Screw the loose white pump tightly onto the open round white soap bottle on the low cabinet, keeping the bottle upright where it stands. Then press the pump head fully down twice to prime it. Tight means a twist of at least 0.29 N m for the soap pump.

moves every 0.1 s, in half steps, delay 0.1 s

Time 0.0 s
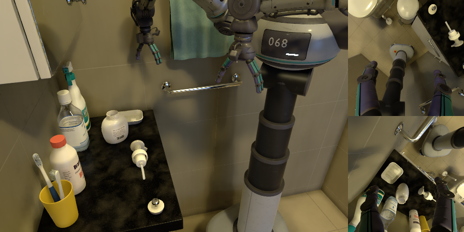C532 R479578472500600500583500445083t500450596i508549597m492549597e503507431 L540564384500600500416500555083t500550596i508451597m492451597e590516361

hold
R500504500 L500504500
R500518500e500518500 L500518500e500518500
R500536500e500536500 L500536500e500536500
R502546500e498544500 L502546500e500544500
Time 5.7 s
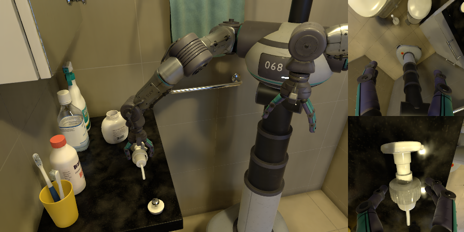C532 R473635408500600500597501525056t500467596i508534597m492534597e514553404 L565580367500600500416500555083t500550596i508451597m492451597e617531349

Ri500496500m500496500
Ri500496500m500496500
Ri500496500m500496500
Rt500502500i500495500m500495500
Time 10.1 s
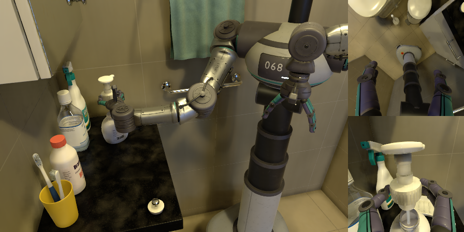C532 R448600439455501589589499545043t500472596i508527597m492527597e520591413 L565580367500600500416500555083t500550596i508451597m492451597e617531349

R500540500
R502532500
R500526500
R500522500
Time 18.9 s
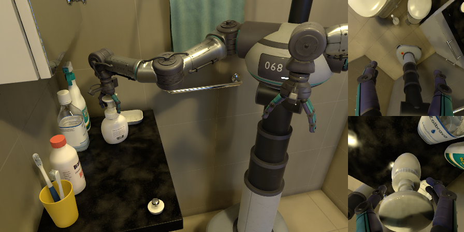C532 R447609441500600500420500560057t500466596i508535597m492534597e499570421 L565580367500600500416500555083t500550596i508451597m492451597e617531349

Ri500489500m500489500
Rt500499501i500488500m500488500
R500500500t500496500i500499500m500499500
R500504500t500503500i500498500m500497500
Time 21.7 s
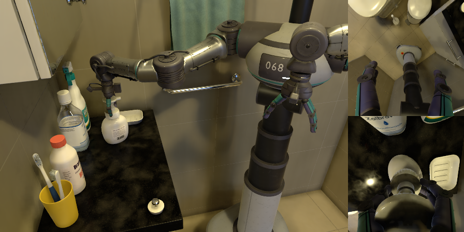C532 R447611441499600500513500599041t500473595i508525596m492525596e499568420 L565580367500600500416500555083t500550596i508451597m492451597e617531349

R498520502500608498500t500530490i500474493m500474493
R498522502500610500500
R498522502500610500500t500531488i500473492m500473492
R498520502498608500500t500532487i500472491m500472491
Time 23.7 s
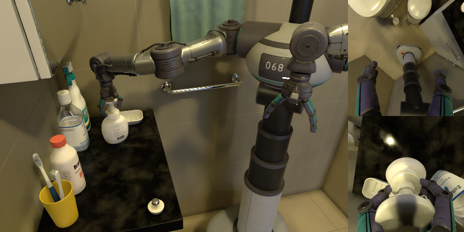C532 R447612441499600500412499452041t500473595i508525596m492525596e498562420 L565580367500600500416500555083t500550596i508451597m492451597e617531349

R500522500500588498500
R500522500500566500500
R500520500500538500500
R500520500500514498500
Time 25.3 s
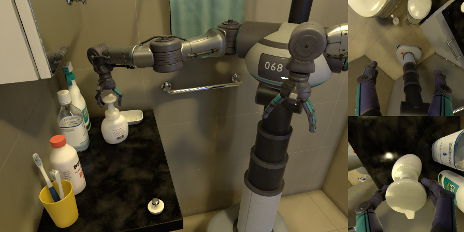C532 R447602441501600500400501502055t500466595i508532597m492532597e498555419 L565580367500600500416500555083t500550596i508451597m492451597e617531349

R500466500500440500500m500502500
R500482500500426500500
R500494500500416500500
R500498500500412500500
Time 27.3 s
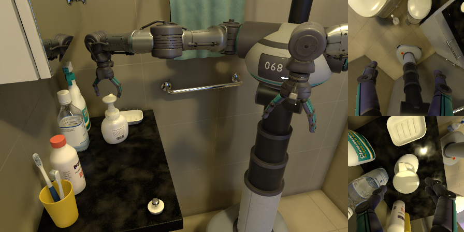C532 R447596441500600500600500508060t500464596i508535597m492535597e498548420 L565580367500600500416500555083t500550596i508451597m492451597e617531349

R500534500500444500500
R502548500500464500500
R500552500500478500500
R500546502500488502500
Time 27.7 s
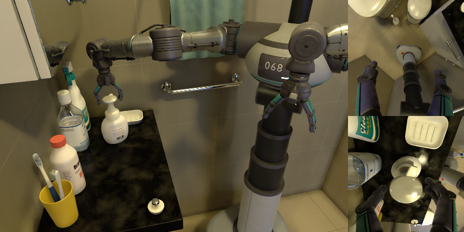C532 R447604441500600500590500544060t500464596i508535597m492535597e498552420 L565580367500600500416500555083t500550596i508451597m492451597e617531349

R500530502500494502500
R502516500
R500506500
hold
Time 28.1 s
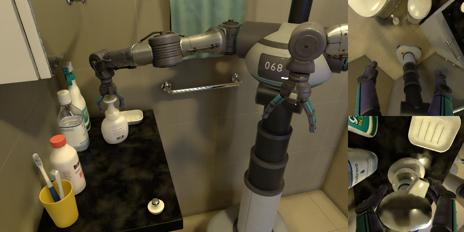C532 R447610441499600500588501548060t500464596i508535597m492535597e498555420 L565580367500600500416500555083t500550596i508451597m492451597e617531349

hold
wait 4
R502502498t500505500i500497500m500496500
R502502496t500509500i500494500m500493500
Rt500511500i500491500m500490500
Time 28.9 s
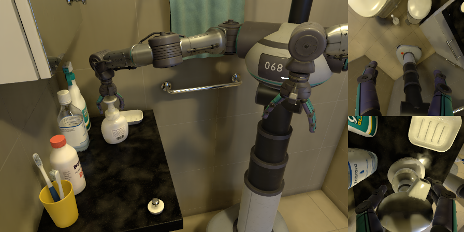C532 R447610441499600500588501548056t500466596i508534597m492534597e498555420 L565580367500600500416500555083t500550596i508451597m492451597e617531349

Rt500509500i500489500m500489500
Rt500503500i500488500m500488500
Rt500496500i500499500m500499500
R500506500t500503500i500497499m500497499
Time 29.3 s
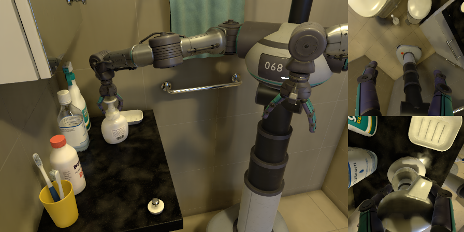C532 R447610440499600500588501548042t500472596i508526597m492525597e498555420 L565580367500600500416500555083t500550596i508451597m492451597e617531349

R500510500i500498499
R500512500t500508499i500494499m500494499
R500514502m500494500
R500512502i500493500m500493500
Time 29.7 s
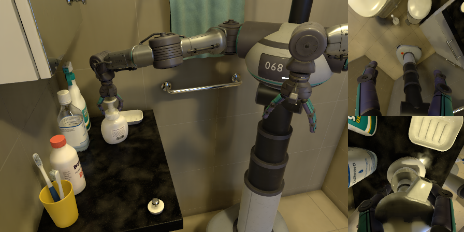C532 R447611440499600500588501548044t500471596i508527596m492526596e498556420 L565580367500600500416500555083t500550596i508451597m492451597e617531349

Rt500508500i500492500m500492500
Rt500510499i500491499m500491499
hold
Rt500513499i500490499m500490499
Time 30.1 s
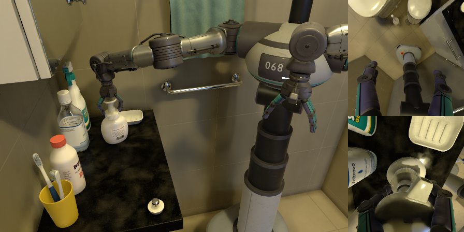C532 R447611440499600500588501548043t500471596i508526597m492525596e498556420 L565580367500600500416500555083t500550596i508451597m492451597e617531349

R500514500t500514498i500489499m500489499
R500516500t500515498i500488499m500488499
R500516502t500516497i500487498m500487498
R500518502i500485497m500485497
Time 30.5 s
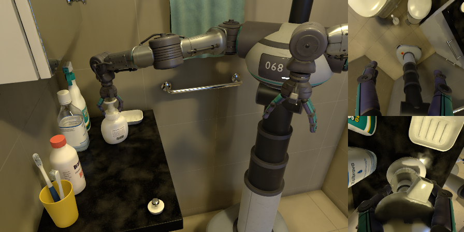C532 R447612440499600500588501548042t500472595i508526596m492525596e498556420 L565580367500600500416500555083t500550596i508451597m492451597e617531349

Rt500518497i500484497m500484497
R500518502
Rt500520496i500483497m500483497
R500520502500504498500t500521495i500482496m500482496
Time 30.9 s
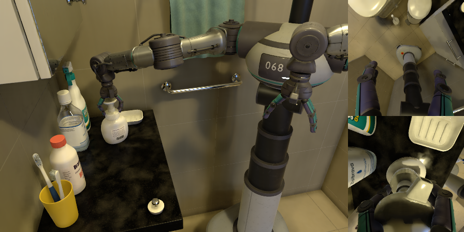C532 R447612440499600500588501548042t500472595i508525596m492525596e498556420 L565580367500600500416500555083t500550596i508451597m492451597e617531349

R500520502500520498500
R500520502500542500500t500523494i500480496m500480496
R498520502500564500500
R498520502498582500500t500525493i500479495m500479495
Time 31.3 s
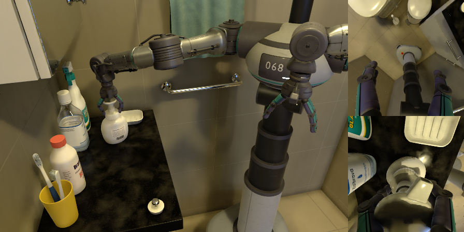C532 R447612440499600500596501528042t500472595i508525596m492524596e498556420 L565580367500600500416500555083t500550596i508451597m492451597e617531349

R500520502498588500500t500526493i500478495m500478495
R500520502500590498500t500527492m500477494
R500522502500590498500t500528491i500477494
R500522502500588500500t500529490i500476493m500476493
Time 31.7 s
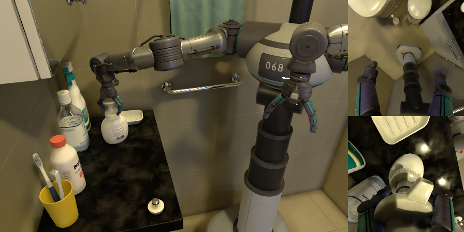C532 R447612440499600500593501463041t500472595i508525596m492524596e497557420 L565580367500600500416500555083t500550596i508451597m492451597e617531349

R500520502500574500500
R502520502500554498500t500531489i500474493m500474492
R502520502500530498500
Rt500532488i500473492m500473492
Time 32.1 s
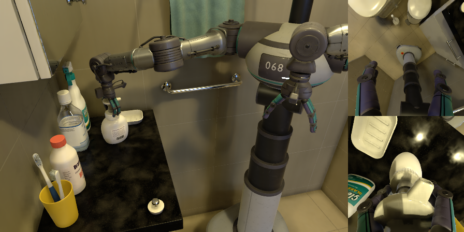C532 R447612440500600500566501425041t500472595i508525596m492524596e497557420 L565580367500600500416500555083t500550596i508451597m492451597e617531349

Rt500533487i500472491m500472491
Rt500534486m500472490
R498500500500500500500t500527491i500478494m500478494
R500498500t500510499i500492499m500492499
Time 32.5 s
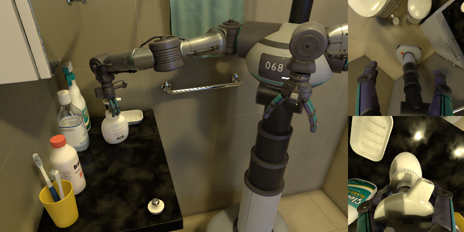C532 R447612440500600500564501423041t500473595i508525596m492524596e498557420 L565580367500600500416500555083t500550596i508451597m492451597e617531349

R502500502t500499500i500499500m500499500
R502494502500502500500i500500499m500500499
R500492500t500499500i500500499m500500499
R500486500500500498500i500500499m500500499
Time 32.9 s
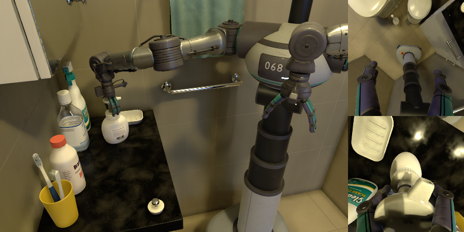C532 R447611440499600500564500423045t500471595i508527596m492526596e498556420 L565580367500600500416500555083t500550596i508451597m492451597e617531349

R502478500500496498500t500497500i500502501m500502501
R502464502500490500500t500494500i500507501m500507501
R500450500500482500500t500494501i500508501m500508501
R500448500500470500500
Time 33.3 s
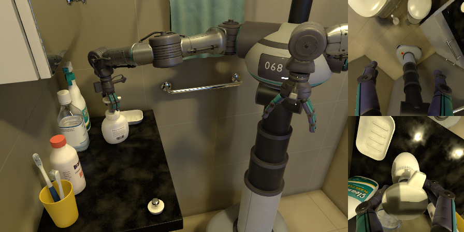C532 R447604440500600500568500427052t500467595i508531596m492530596e498552420 L565580367500600500416500555083t500550596i508451597m492451597e617531349

R500454500500454500500m500504500
R500470500500434500500
R500486500500420500500
R500496500500412500500
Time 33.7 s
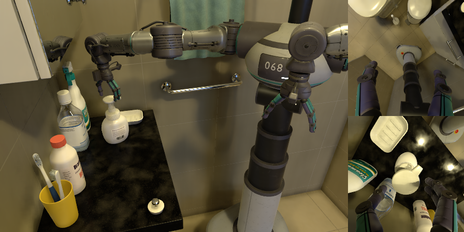C532 R447596440500600500592500460060t500464596i508535596m492535597e499548420 L565580367500600500416500555083t500550596i508451597m492451597e617531349

R500498502500408500500
R500498502500408500500
R500498500500408500500
R500498500500406502500
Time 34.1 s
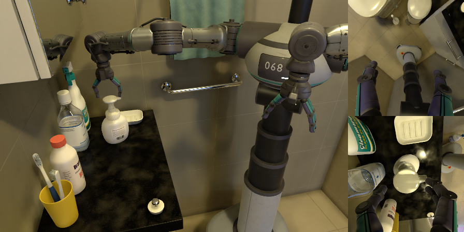C532 R447596440500600500596500528060t500464596i508535596m492535597e499546420 L565580367500600500416500555083t500550596i508451597m492451597e617531349

R500498500500406500500
R502500500500408500500
R500500500500410500500
R500504500500414500500
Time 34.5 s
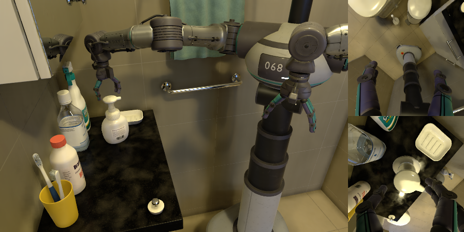C532 R447596440500600500555500584060t500464596i508535596m492535597e499544421 L565580367500600500416500555083t500550596i508451597m492451597e617531349

R500512502500420500500
R502532502500438500500
R502548500500458500500
R500552500500476500500
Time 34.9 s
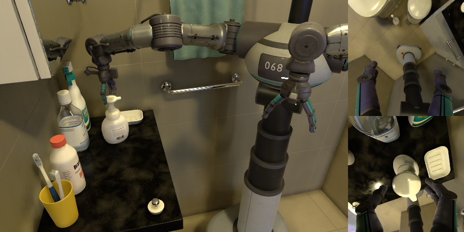C532 R447601440500600500504500600060t500464596i508535596m492535597e498546421 L565580367500600500416500555083t500550596i508451597m492451597e617531349

R500548500500488500500
R500534500500494500500
R500518500
hold
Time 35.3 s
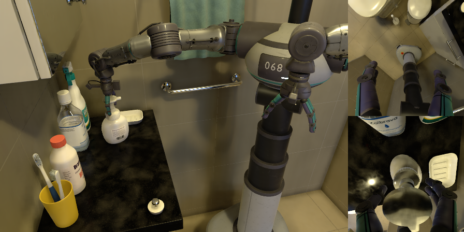C532 R447610440500600500495500600060t500464596i508535596m492535597e497550422 L565580367500600500416500555083t500550596i508451597m492451597e617531349

hold
hold
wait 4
R502502502t500506500i500496500m500496500
R502502504t500509500i500492500m500493500
